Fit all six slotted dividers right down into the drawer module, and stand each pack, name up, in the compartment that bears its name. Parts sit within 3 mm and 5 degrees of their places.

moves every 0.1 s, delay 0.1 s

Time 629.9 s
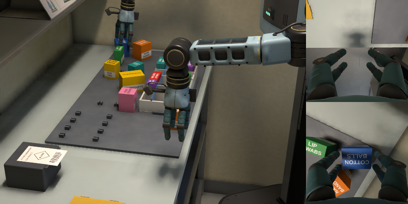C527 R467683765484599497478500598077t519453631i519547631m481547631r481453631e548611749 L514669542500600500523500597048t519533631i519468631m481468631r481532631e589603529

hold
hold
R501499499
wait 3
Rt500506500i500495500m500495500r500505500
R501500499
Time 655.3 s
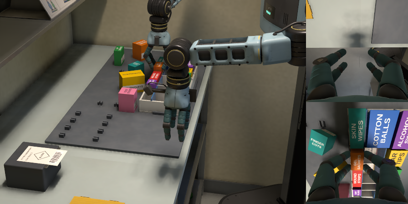C527 R504680684500600500598500480026t519479631i519522631m481521631r481478631e546612747 L514669542500600500523500597048t519533631i519468631m481468631r481532631e589602529

hold
hold
hold
hold
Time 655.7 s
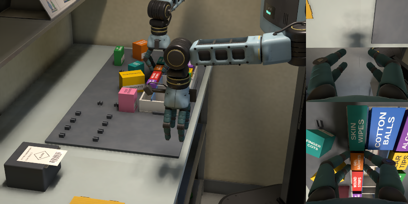C527 R504682684500600500598500480026t519479631i519522631m481521631r481478631e546612746 L514669542500600500522500597048t519533631i519468631m481468631r481532631e589602529

Rt500502499i500496499m500497499r500503499
R501497500t500501500i500501500m500501500r500500501
R501492500t500498500i500502500m500502500r500498500
R501485500500501500500t500496500i500504500m500504500r500496500
R497479503500503500500t500495500i500504500m500504500r500495500
R491476507500507500500i500503500r500497500
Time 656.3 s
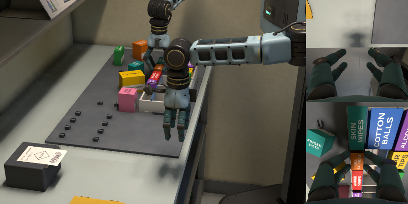C527 R504681684500600500598500480031t519477631i519524631m481523631r481476631e546612747 L514669542500600500523500597048t519533631i519468631m481468631r481532631e589602529

R478480515500515500500
R465488524500524500500e496493498
R454494531500532500500
R450498534500535500500
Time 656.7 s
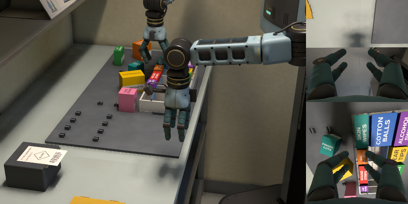C527 R499675687500600500595500468037t519474631i519527631m481526631r481473631e546610747 L514669542500600500523500597048t519532631i519468631m481468631r481532631e589602529

R457499530500531501500
R467499523500523501500
R481499514500514501500
R491499507
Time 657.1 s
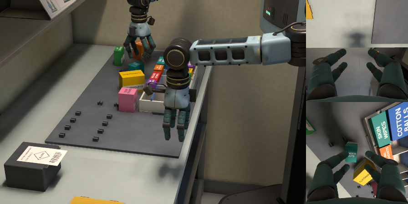C527 R485674696501600500580499439037t519474631i519527631m481526631r481473631e544609745 L514669542500600500523500597048t519533631i519468631m481468631r481532631e589603529

hold
hold
hold
hold
R501508500501500501500t500496500i500504500m500504500r500496500
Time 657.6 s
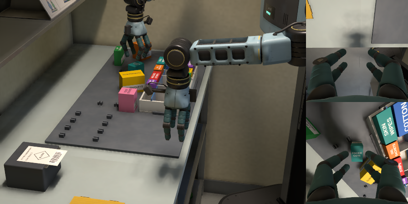C527 R482674698500600500576500435037t519474631i519527631m481526631r481473631e543610744 L514669542500600500522500597048t519533631i519468631m481468631r481532631e589602529

R502517501
R502523501
R501524501
R501520500
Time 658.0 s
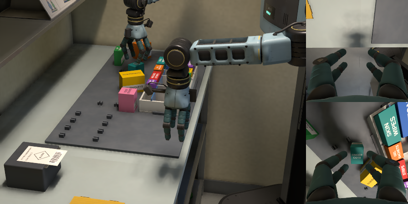C527 R482678698500600500576500435044t519470631i519530631m481530631r481470631e543611744 L514669542500600500523500597048t519533631i519468631m481468631r481532631e589603529

R501514500
R501508499
hold
hold
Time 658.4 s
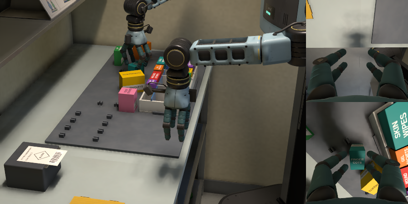C527 R482683698500600500576501435044t519470631i519531631m481530631r481470631e543612743 L514669542500600500523500597048t519533631i519468631m481468631r481532631e589602529

R501500500
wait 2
Rt500505500i500494500m500495500r500506500
R501500500
Rt500505500i500494500m500495500
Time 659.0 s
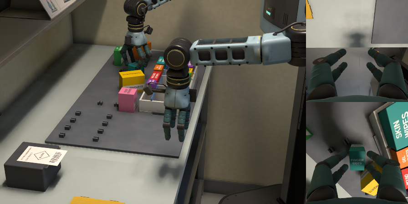C527 R482684698500600500576501435040t519472631i519528631m481528631r481472631e543613743 L514669542500600500523500597048t519533631i519468631m481468631r481532631e589603529

Rt500506500i500494500m500495500r500506500
Rt500506500i500499500m500498500r500506500
Rt500503499i500494499m500495499r500505499
Rt500503498i500491497m500492497r500507497
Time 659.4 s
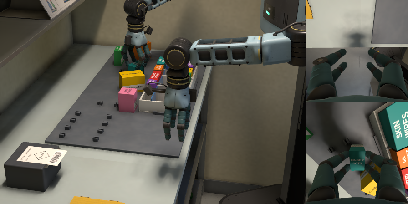C527 R482684698499600501576501435033t519477632i519526632m481526632r481476632e543613743 L514669542500600500523500597048t519532631i519468631m481468631r481532631e589602529

hold
Rm500492498r500506498
Rt500504499i500493498m500494498
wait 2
R501494500
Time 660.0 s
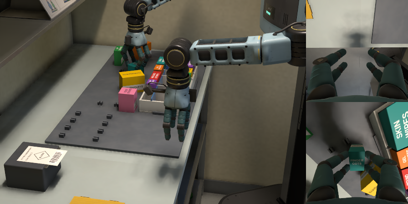C527 R482684698500600501576501435032t519476631i519524631m481524630r481476631e543613743 L514669542500600500523500597048t519532631i519468631m481468631r481532631e589603529

R501486500
R502471498500498500500
R504454495500495500500
R508444487500486500500
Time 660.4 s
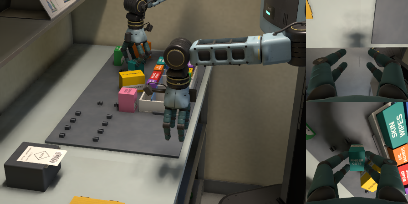C527 R482680698499600500576501435032t519476631i519524631m481524630r481476631e543612744 L514669542500600500523500597048t519533631i519468631m481468631r481532631e589602529

R513444477500474500500
R519455466500461500500
R523471457500450500500
R526485451501443499500
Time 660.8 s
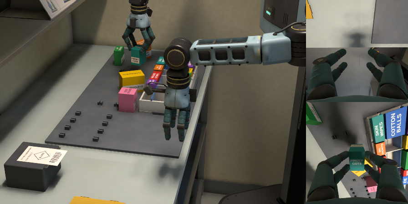C527 R487663689499600500593501464032t519476631i519524631m481524630r481476631e542608743 L514669542500600500523500597048t519533631i519468631m481468631r481532631e589603529

R527493448501439499500
R528498447500438499500e483501479
R528499447500438500500
R528499447499438500500
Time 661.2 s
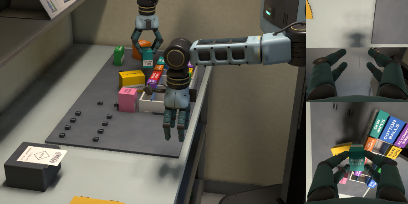C527 R494662676500600501598500519032t519476631i519524631m481524630r481476631e539608739 L514669542500600500523500597048t519532631i519468631m481468631r481532631e589602529

R528499447500438500500
R528499447500439500500
R528500448500440500500
R525500454500446500500
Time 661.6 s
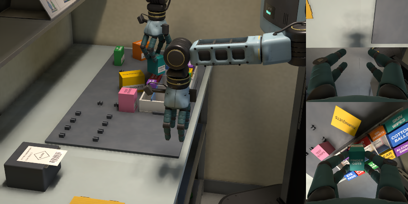C527 R502661660499600500567500575032t519476631i519524631m481524630r481476631e533609731 L514669542500600500523500597048t519532631i519468631m481468631r481532631e589602529

R521501463500455500500
R515502474500468500500
R509504484499481500500
R505504493
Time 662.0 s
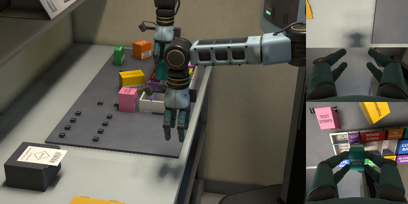C527 R508662648499600501526500596032t519476631i519524631m481524630r481476631e529610723 L514669542500600500523500597048t519533631i519468631m481468631r481532631e589602529

hold
R501502500
hold
hold
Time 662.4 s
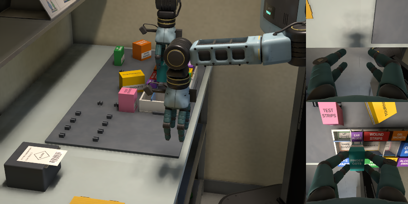C527 R509663647500600500521500598032t519476631i519524631m481524630r481476631e529610721 L514669542500600500523500597048t519533631i519468631m481468631r481532631e589602529

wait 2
R502504500
R502509500
R502514500
R501517500
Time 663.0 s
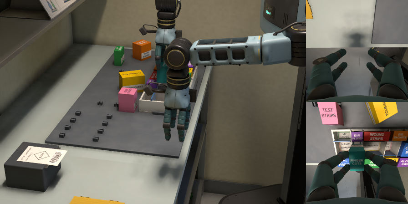C527 R509664647500600500521500598032t519476631i519524631m481524630r481476631e529611721 L514669542500600500523500597048t519532631i519468631m481468631r481532631e589602529

R501522500
R501526500500500500500
R501530501
R500531501499500499500
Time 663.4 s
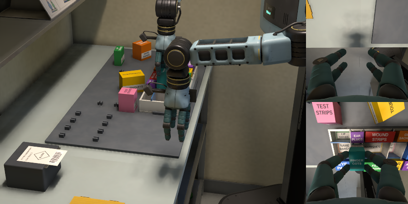C527 R509670647500600500522500598032t519476631i519524631m481524630r481476631e529613721 L514669542500600500523500597048t519533631i519468631m481468631r481532631e589602529

R501528501
R501524501
R501518501
R501513500m500495499r500507498
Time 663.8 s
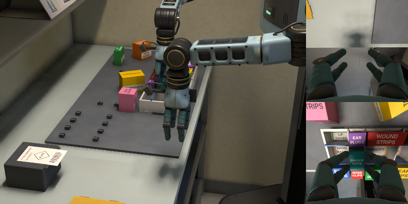C527 R509679647501600499522501598032t519476631i519524631m481524630r481476631e530617721 L514669542500600500523500597048t519533631i519468631m481468631r481532631e589602529

hold
hold
hold
R501500501
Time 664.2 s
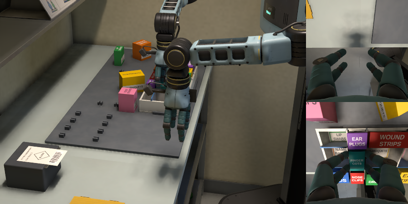C527 R509683647501600499521501598032t519476631i519524631m481525630r481476631e530618720 L514669542500600500522500597048t519532631i519468631m481468631r481532631e589602529

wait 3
Rt500503500i500495499m500496500r500505499
R501498501t500501500i500498500m500499500r500502500
R500492501t500499500i500501500m500501500r500499500
R500485502500498500500t500497500i500503500m500503500r500497500
R497477504500492500500t500495500i500505500m500505500r500495500
R493473507500483500500t500484500i500517500m500516500r500483500
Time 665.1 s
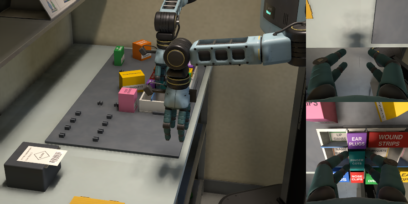C527 R509681647501600499521501598036t519474631i519526631m481526631r481474631e530617721 L514669542500600500523500597048t519533631i519468631m481468631r481532631e589602529

R486478513500470500500t500474500i500527500m500527500r500473500
R479486519500458501500t500478500m500523500
R474493523500448501500e501488508
R472497525500443501500
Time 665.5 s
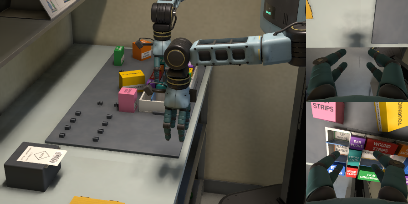C527 R505674650501600499497501600082t519450631i519548632m481549632r481452632e530614723 L514669542500600500523500597048t519533631i519468631m481468631r481532631e589602529

R471499526501441501500r500497500
R471499526501440501500
R471499526501439501500i500501500
R471499526500439501500
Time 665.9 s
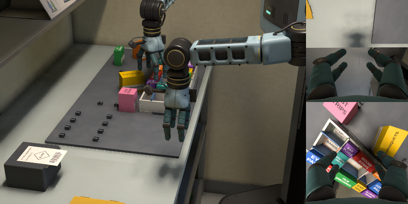C527 R497674657501600500441501581091t519446631i519554631m481554631r481446631e531611725 L514669542500600500523500597048t519532631i519468631m481468631r481532631e589602529

R471499527500439501500
R471500526500439501500
R472500526500441501500
R474500524500446501500
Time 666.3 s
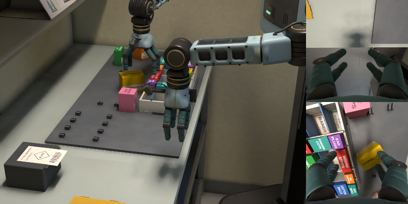C527 R487674665500600500405500530092t519446631i519554631m481554631r481445631e532610727 L514669542500600500523500597048t519533631i519468631m481468631r481532631e589602529

R480500519500457501500
R486499514500468501500
R492499508
R496499504501490500500
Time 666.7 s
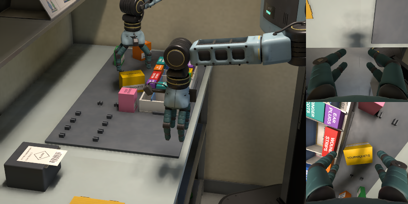C527 R480674672500600500403500478092t519446631i519554631m481554631r481445631e532609728 L514669542500600500523500597048t519533631i519468631m481468631r481532631e589602529

hold
hold
hold
hold
